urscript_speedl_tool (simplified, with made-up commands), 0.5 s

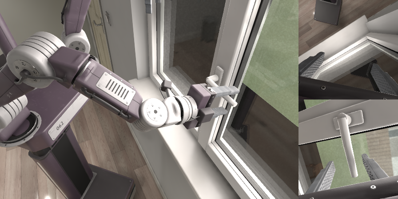R 209 421 416, 85 29 44, 25 -96 14, 64. L 9 322 898, 0 100 0, 34 0 94, 110. Camera 1831, -2 70 71, 100 3 0

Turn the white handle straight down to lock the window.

right: speedl(in_tool([-0.004, 0.000, 0.011, -0.05, -0.06, 0.03]), a=5)
right: rq_move(107)
left: speedl(in_tool([0.000, 0.000, 0.000, 0.00, 0.00, 0.00]), a=5)
left: rq_move(0)
